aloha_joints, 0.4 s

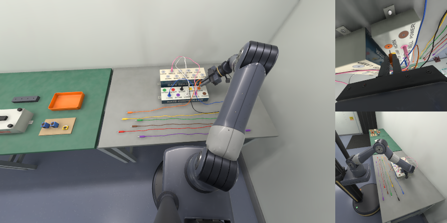R joints 20 65 59 38 79 -130, 597 -55 93, -4 66 -75, -100 -7 -1, 11. Torso joints 531. Base. Camera 8 155 740, 49 1 -87, 3 -100 0
[0.355, 1.126, 1.022, 0.664, 1.383, -2.261, 0.10, 0.531, 0.000, 0.000, 0.000]

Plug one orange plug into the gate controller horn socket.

[0.355, 1.161, 1.016, 0.668, 1.360, -2.279, 0.00, 0.531, 0.000, 0.000, 0.000]
